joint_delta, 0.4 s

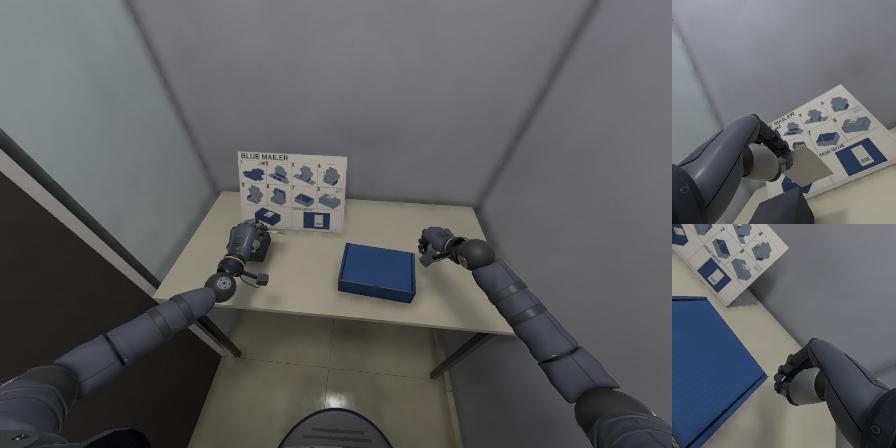R joints 20 36 -27 96 27 -50 15, 601 -247 140, 21 2 -98, 95 24 21, 0, tips 15 40 124, 21 51 125, 4 50 125, -12 51 122, -28 53 109. L joints 18 46 -48 90 -76 -31 133, 626 259 175, 79 -17 -59, -60 -3 -80, 0, tips 15 -42 124, 20 -52 125, 4 -54 126, -12 -54 121, -28 -50 109. Torso joints 815. Base. Camera 131 4 747, 68 4 -73, 5 -100 0

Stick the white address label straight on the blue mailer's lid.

R500500500500500500500501t501504499i500496499m500498499r500500500l500500500 L500498500497498500502500t500491496i500509496m500503498r500500500l500500500 B482501400
